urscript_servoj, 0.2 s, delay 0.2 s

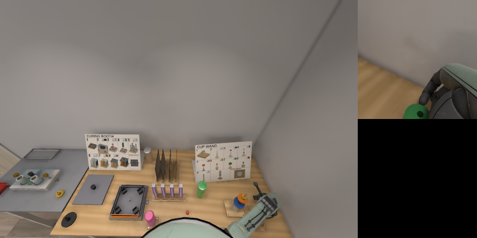R joints 52 19 60 0 -38 32, 515 -488 26, 34 8 -94, 23 -97 0, 25, tips 22 25 129, 22 86 131, 8 52 83, -13 49 74. Torso joints 751. Head 9 40. Camera 114 12 978, 76 12 -64, 16 -99 0
servoj([0.9002, 0.3384, 1.0543, -0.0005, -0.6678, 0.5591])
rq_move(199)
set_thumb([0.022, 0.025, 0.129])
set_index([0.022, 0.086, 0.131])
set_middle([0.008, 0.052, 0.083])
set_ring([-0.013, 0.049, 0.074])
set_torso([0.751])
set_head([0.1577, 0.6979])

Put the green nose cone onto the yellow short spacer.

servoj([0.8817, 0.2272, 1.4503, -0.0302, -0.9507, 0.6031])
rq_move(231)
set_thumb([0.023, 0.031, 0.127])
set_index([0.023, 0.079, 0.128])
set_middle([0.008, 0.052, 0.077])
set_ring([-0.013, 0.050, 0.069])
